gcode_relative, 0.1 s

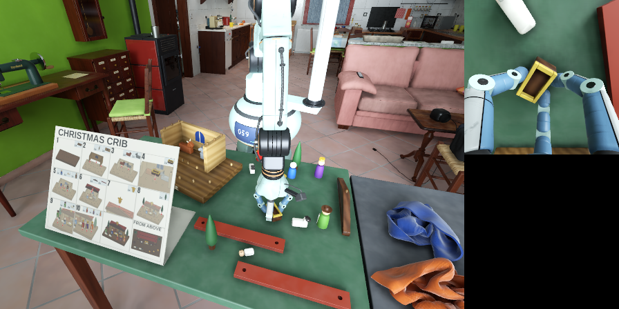R 394 254 18, -6 4 -100, 76 -64 -7, 28, tips 0 -29 147, 13 12 144, -14 12 144. Base. Camera 899 433 559, -71 -45 -54, -54 84 0

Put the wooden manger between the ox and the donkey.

G91 G1 X0.0 Y0.0 Z5.0 A0.0 B0.0 C0.0 S11.9
